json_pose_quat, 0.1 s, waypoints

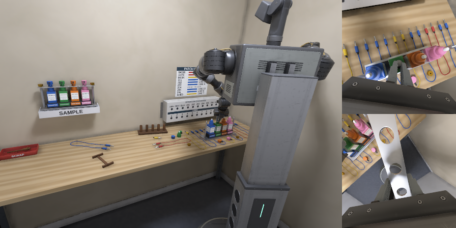R 400 -222 1151, 0 0 -100, 1 -100 0, 43. L 559 41 953, 50 -3 -87, -7 -100 0, 10. Base. Camera -852 495 1477, 94 -4 -33, -2 -100 5
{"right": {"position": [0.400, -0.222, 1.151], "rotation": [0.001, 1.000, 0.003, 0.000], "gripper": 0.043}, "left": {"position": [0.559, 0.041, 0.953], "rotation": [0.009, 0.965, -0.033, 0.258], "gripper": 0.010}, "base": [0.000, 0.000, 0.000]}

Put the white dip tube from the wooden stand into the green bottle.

{"right": {"position": [0.400, -0.222, 1.152], "rotation": [-0.001, 1.000, 0.003, 0.003], "gripper": 0.033}, "left": {"position": [0.559, 0.042, 0.953], "rotation": [0.008, 0.965, -0.034, 0.259], "gripper": 0.038}, "base": [0.000, 0.000, -0.001]}
